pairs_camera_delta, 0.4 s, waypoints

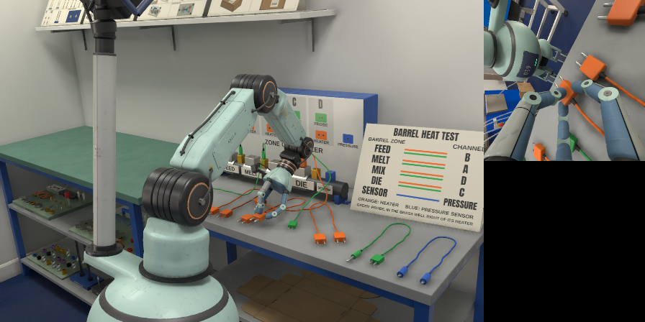R 60 156 1487, -50 81 -30, 51 56 66, 18, tips 0 -5 145, 20 10 146, -22 10 146. Base. Camera 1443, -7 -95 -30

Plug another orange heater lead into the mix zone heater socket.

position x=-5 y=-18 z=+2 rotation rx=+1.5 ry=-0.5 rz=-2.1 grip=-17 thumb thumb_x=+0 thumb_y=+14 thumb_z=-9 index index_x=-27 index_y=-12 index_z=-15 middle middle_x=+27 middle_y=-12 middle_z=-15 | base forward=+0 left=+0 turn_left=+0.0
